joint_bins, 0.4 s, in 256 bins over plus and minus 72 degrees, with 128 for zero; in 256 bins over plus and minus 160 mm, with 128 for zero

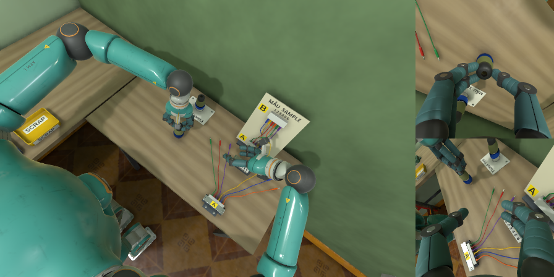R joints 59 64 -15 92 -72 85 -116, 529 -216 147, 5 72 -69, 87 -38 -33, 59, tips 0 -38 145, 12 37 146, -12 38 146. L joints 112 40 -79 90 -83 86 -160, 496 15 95, -3 -1 -100, -58 81 1, 19, tips 0 20 145, 12 -18 147, -12 -16 146. Torso joints 415. Camera 235 -237 794, 38 18 -91, 65 -75 12

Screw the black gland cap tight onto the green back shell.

126 126 133 128 134 126 127 96 128 134 128 128 124 128 128 123 128 127 135 134 120 150 126 178 9 128 133 131 128 125 130 128 123 130 127
